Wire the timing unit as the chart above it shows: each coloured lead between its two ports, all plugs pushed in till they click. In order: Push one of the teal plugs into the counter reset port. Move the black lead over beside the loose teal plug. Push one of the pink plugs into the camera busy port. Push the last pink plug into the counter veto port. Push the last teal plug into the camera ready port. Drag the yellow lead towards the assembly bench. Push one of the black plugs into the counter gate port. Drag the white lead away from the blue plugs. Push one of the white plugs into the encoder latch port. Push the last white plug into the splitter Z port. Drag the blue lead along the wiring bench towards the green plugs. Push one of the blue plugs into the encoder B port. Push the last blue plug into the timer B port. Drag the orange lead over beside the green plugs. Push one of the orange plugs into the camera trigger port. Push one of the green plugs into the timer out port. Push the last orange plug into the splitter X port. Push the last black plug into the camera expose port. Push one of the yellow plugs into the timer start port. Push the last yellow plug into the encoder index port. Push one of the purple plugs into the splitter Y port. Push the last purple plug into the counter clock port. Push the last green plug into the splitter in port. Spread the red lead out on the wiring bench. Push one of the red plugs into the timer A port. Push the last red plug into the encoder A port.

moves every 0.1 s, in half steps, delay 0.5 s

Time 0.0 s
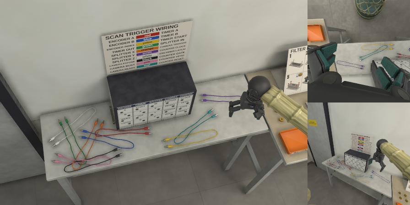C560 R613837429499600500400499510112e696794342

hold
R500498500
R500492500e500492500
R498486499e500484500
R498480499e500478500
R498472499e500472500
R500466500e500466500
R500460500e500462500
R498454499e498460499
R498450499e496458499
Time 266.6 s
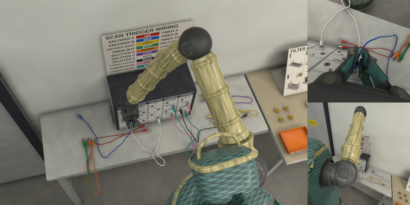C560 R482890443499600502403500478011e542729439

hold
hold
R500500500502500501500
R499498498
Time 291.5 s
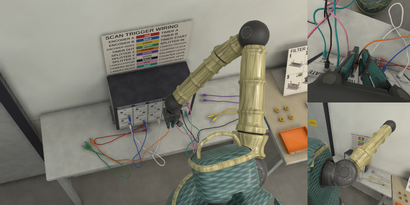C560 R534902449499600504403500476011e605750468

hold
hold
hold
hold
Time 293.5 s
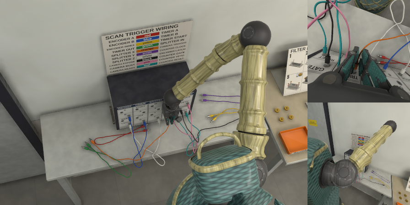C560 R532902454499600501403499476011e606751468

R499500504502500501510
hold
hold
hold
R501498498
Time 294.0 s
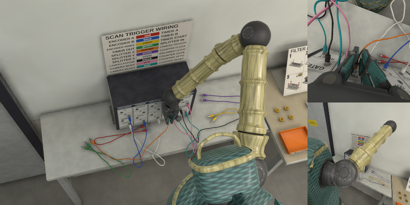C560 R532902455499600501403499476011e606751468

R502490494
R502482488e512492493
R500470479e514484490
R495458469e507474485
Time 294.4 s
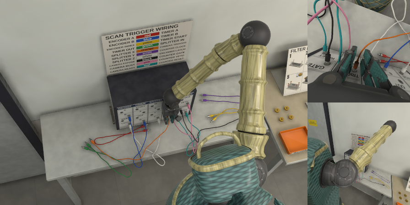C560 R532902455499600502403499476022e606751468

R467446458e482464482
R440442450500496500513e456462480
R423456458501468498500e440478490
R418472469499436498500e437496500
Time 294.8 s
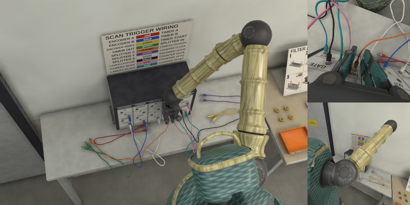C560 R533900454499600502403499476022e608749467

R415484476498422499500e438508506
R418488479498418501500e441514507
R420490480498416501500e447520509
R422492481500418500500e449524510
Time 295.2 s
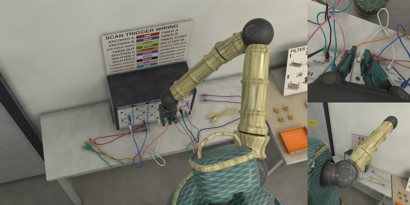C560 R524888445499600502404499472034e600741463

R424494483500418500500e451526510
R427494486498418499500e453528509
R431496487498418501500e452528506
R431498487499418502500e454528507
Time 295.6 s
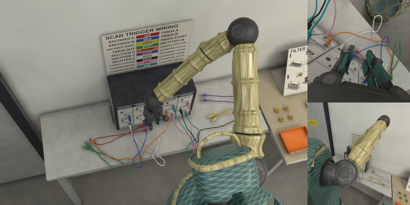C560 R505884439499600501437500423035e587744464

R431498487499418502500e454532507
R431500487500416500500e454534507
R430502489500416500500e449534503
R430502489500418500500e451536504
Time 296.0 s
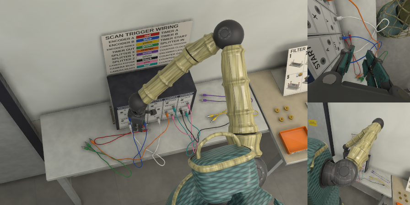C560 R489883436500600500495499400035e575750466

R432504490499418502500e453538502
R432506490499418502500e452536500
R434510490501418502500e451538497
R433512492502418501500e449538495
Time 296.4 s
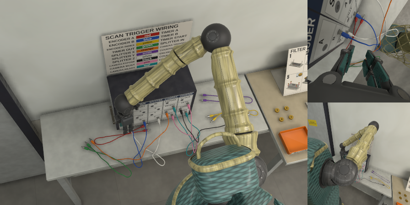C560 R473882433500600499556499417035e564757467

R431514492500418500500e449542495
R431516492499418502500e450544493
R432522490499418502500e449546491
R432524490499418502500e447546488
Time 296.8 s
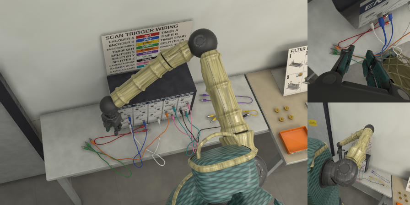C560 R458883431500600499594499467035e553765467

R431528492499418502500e444548485
R430532491501418502500e445552483
R430540491501420502500e445558481
R431550492499428502500e442558476
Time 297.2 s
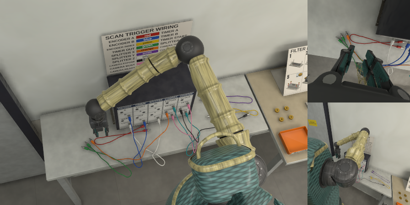C560 R443887429501600499596499529035e541775465

R435568493499456502500e440562471
R442582493e442566470
R462576495502498501500e461558478
R484556499e481538488
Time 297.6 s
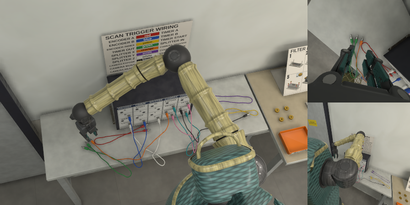C560 R427894427501600500560500580035e528787462

R498530501e495518496
R502510501
hold
hold
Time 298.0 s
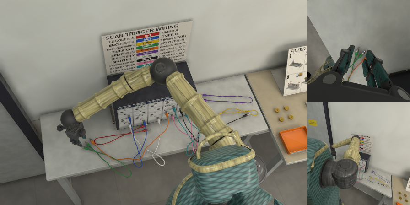C560 R414909426501600499536500593035e516801455

hold
hold
hold
hold
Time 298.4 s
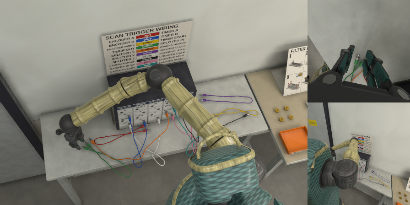C560 R413915426501600500536500593035e516804455

R508518502499506502483
R515534505499510502500
R511538504500508500500
R504530501e496522499
R501524498
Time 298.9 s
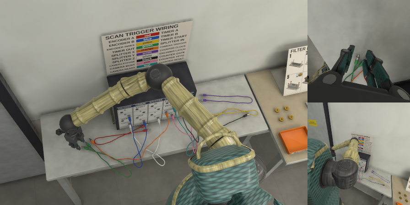C560 R413915426500600500536500593035e516804455

R500518500
R501512498
R501506498500500500483
hold
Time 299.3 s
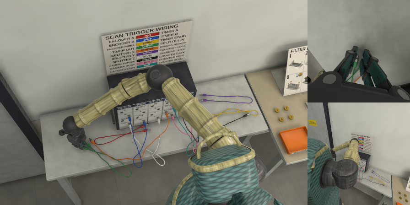C560 R415922426500600500541500591018e516807455

hold
hold
R500498500
R500490500
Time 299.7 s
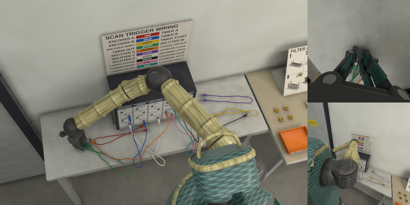C560 R415925426500600500541500591014e515809455

R500480500
R498464499
R490456497500498500500e500480500
R460474488500490500500e478506483
R435504480500482500500
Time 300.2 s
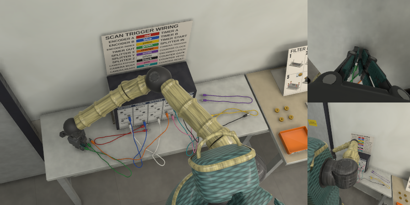C560 R415925426500600500541500591011e516809455

R449530482500486500500
R478544491
R498534499
R503514503502500501510
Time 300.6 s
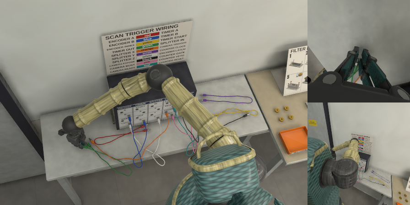C560 R414918426500600500540500592011e516805455

R502502501502500501507
R499500498500500500500
hold
hold
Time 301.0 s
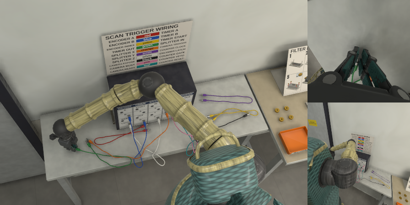C560 R404924423500600500532500595011e508812448

R500492500
R501480498e506494506
R501462498
R500450500500500500508
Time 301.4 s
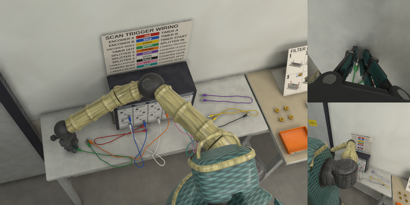C560 R404925423500600500532500595019e508812448

R499450502
R501460498
R498478499
R500494500
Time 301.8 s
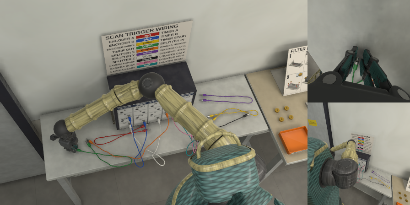C560 R404922423500600500532500595019e509810449

hold
hold
hold
hold
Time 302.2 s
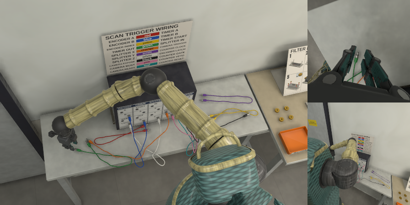C560 R404912423500600500532500595027e510804450

hold
R507488498500510500500e506496506
R511478497500526500500e514486510
R513482498500550500500e509476505
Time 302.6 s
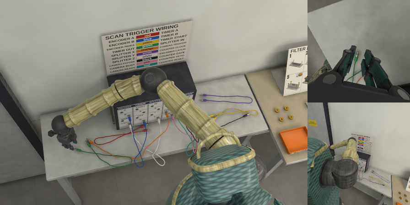C560 R404912423500600500532500595027e510804450

R513492498500572500508e506476502
R514500496500582500500e502482501
R513500498500584500500e502482501
R514500496500584500500e501480498
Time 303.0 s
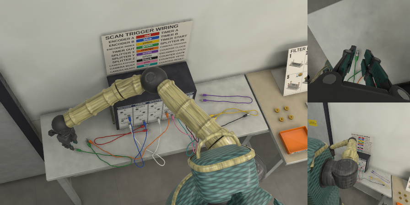C560 R405910423500600500537500593027e510804450

R514500496500584500500e501480498
R511500497500584500500e501482498
R511500499500584500500e501482498
R514502496498584499500
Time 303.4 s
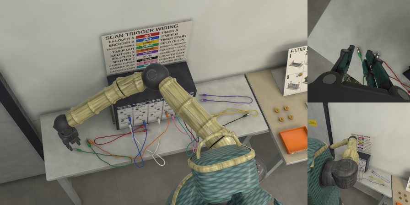C560 R408909422500600500585500553035e512798451

R514502496498584499500
R513500498500584500500e498474493
R511500497500584500500e498476493
R513502498500584500500e496478493
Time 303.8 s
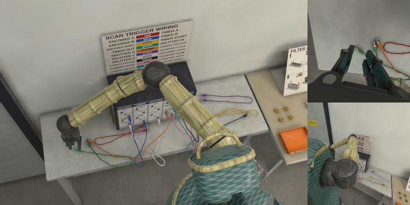C560 R411909422499600500600501490035e512793451

R513502498500584500500e497474491
R514504496500584500500e493474488
R512502495500584500500e489470482
R512502495500584500500e489468480
